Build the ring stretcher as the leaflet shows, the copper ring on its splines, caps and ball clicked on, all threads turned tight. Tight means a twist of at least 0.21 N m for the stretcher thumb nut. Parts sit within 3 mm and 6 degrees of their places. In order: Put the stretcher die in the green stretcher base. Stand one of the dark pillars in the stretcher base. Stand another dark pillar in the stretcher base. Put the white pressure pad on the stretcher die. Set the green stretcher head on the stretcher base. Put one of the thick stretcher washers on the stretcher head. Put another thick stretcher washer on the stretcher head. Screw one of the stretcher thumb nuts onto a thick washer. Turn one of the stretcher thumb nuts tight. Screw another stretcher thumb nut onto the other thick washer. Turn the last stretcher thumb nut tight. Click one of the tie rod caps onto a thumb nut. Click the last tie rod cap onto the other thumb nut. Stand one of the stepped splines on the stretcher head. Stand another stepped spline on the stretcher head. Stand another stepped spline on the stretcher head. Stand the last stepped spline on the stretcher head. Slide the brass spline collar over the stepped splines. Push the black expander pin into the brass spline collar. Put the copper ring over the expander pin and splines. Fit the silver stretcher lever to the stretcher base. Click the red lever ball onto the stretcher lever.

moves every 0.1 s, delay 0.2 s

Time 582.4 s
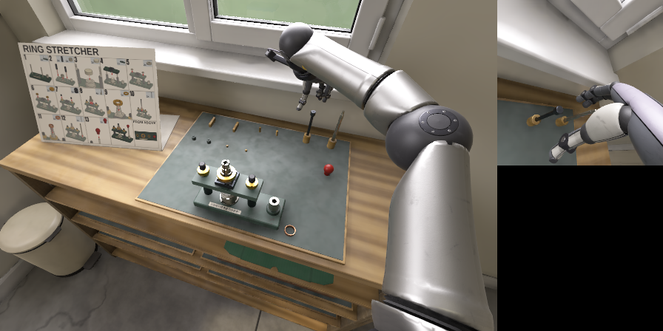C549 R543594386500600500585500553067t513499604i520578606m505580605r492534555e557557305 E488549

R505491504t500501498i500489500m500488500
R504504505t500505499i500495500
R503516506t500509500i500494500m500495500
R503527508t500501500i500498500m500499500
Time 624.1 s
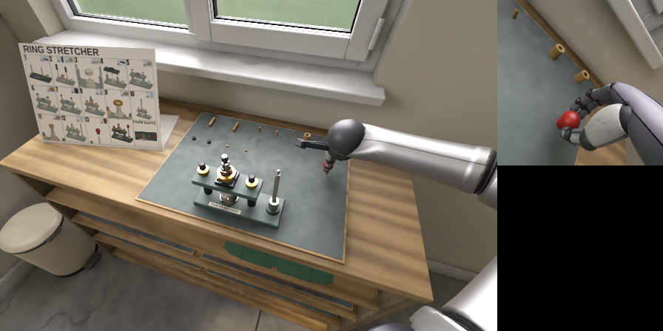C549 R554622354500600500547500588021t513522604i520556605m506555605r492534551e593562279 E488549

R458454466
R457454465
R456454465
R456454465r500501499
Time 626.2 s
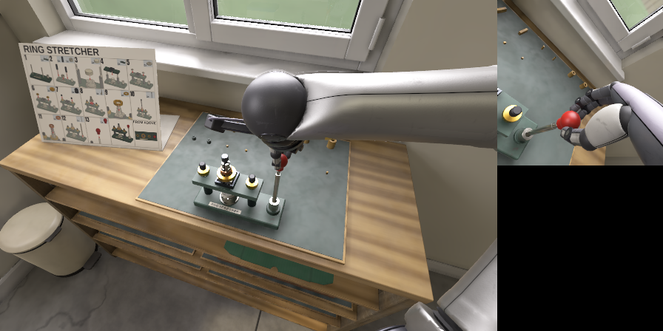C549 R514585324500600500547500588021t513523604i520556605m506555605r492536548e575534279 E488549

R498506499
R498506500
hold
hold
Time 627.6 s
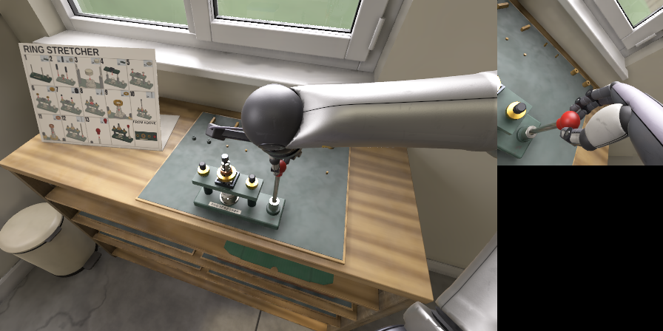C549 R514588323500600499547501588022t513522605i520557606m506556605r492536548e575535280 E488549

R498493498500502500500t500492500i500507500m500508500r500499503
R497486496t500494500r500498505
R494483491r500498505e497496497
R491484487r500499504
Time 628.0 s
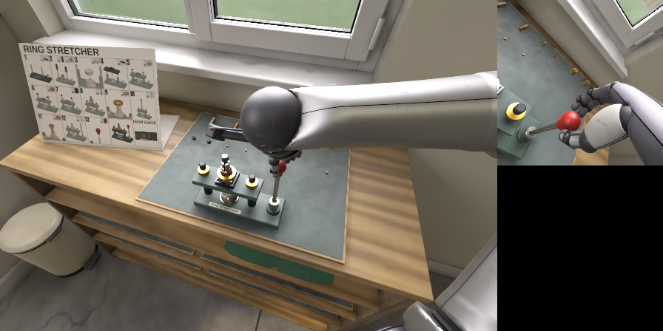C549 R514588323500600500549500587032t513517605i520562606m506562605r492535549e575535280 E488549

R490491486r500500503
R491497486
R494503490
R496505494
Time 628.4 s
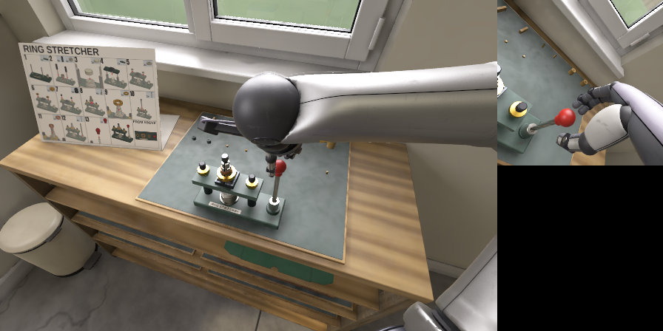C549 R512584320500600500549500587039t513513605i520565606m506566605r492533554e574533279 E488549

R497506498
R498507499
R499509500
R499511500
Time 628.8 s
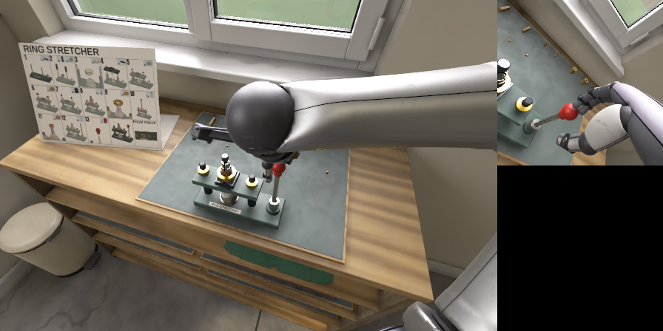C549 R511584318500600500549500587040t513513605i520565605m506565605r492534555e573532279 E488549

Rm500502502
Ri499500500
R499504500
R499499500
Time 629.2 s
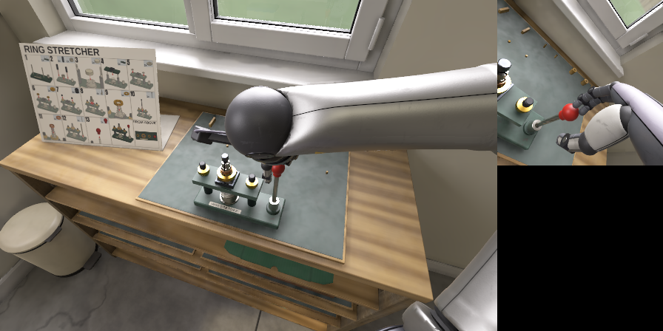C549 R511585319500600502550499587039t513513605i520566605m505564604r492534555e572532280 E488549

R499494500m500503503
R500491501
R503493506
R506497511500500500500m500499499
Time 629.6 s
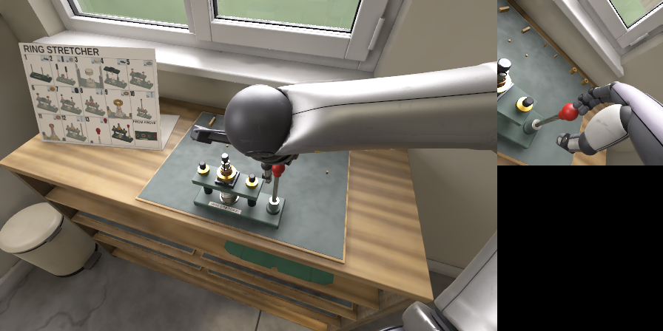C549 R511585318500600501549499587040t513513605i519566605m505566605r492534555e572532279 E488549

R508506515
R507512515
R505517511
R503517507
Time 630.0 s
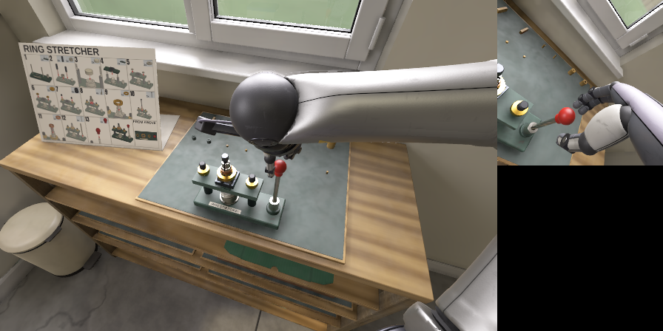C549 R513583321500600500549500587040t513513605i519566605m505566606r492534555e574533279 E488549

R501513503i501500500
hold
R499503499
R499501499
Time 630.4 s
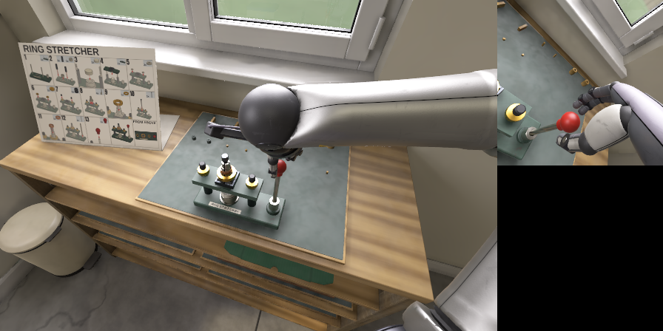C549 R514589324500600500549500587040t513513605i520566605m505566606r492534555e575535281 E488549

hold
hold
Rt500504500i500495500m500495500
Rt500505500m500494500
Rt500505500i500495500
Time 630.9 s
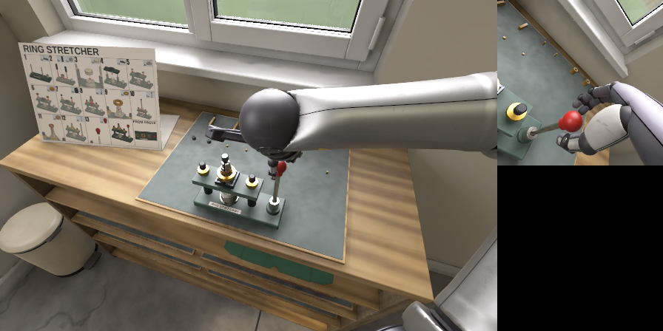C549 R514589324500600500549500587040t513513605i520566605m505566606r492534555e575535281 E488549

Rt500505500i500495500m500494500
Rt500504500i500495500m500494500
Rt500505500i500494500m500494500
Rt500505500i500494500m500494500
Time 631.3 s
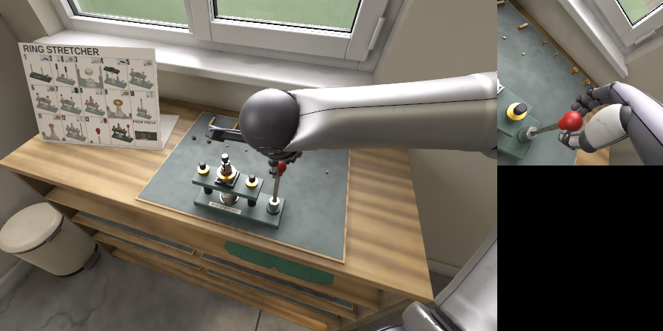C549 R514589324500600500549500587029t513518605i520560605m505560606r492534555e575535281 E488549

Rt500500499i500494500m500499500
Rt500505499i499498500m500498499
Rt500510498i499498499m500496498r500500498
Rt501513497i499497498m500495498
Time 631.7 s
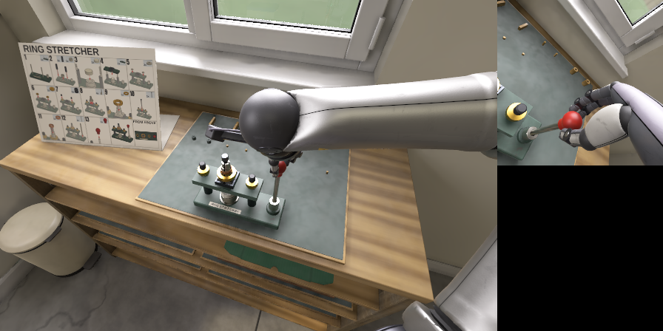C549 R514589324500600500549500587022t513520605i521554606m505555606r492534555e575535281 E488549

R499498500i499496498r500500497
R499496500t501512497i499494498m500493497
R499494500r500500498
R499493499m500493498r500500498
